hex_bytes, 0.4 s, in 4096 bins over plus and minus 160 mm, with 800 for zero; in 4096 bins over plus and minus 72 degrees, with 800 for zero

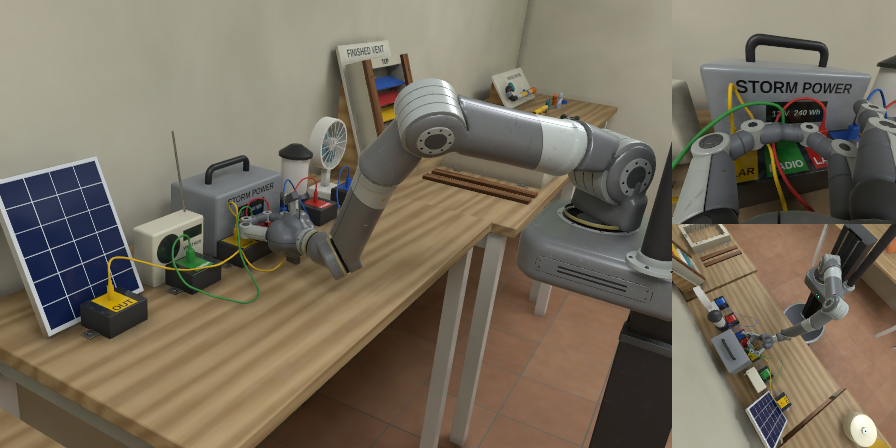R -142 564 1407, -71 4 70, 70 -3 71, 0, tips 0 -12 156, 30 98 175, 0 3 158, -30 105 172. Base. Camera 646, 3 37 93, 100 -9 0

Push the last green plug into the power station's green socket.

8008037FA800800800FF68008008008007E280C8008008008007ED80E800800800
